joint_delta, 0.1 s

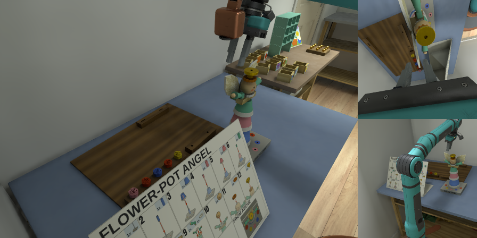R joints 1 1 85 16 95 -92, 661 49 340, -1 27 -96, -100 -4 0, 28. Base. Camera 309 607 586, 59 -56 -58, -68 -73 1

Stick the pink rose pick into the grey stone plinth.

R441503494464488561511 B500500500
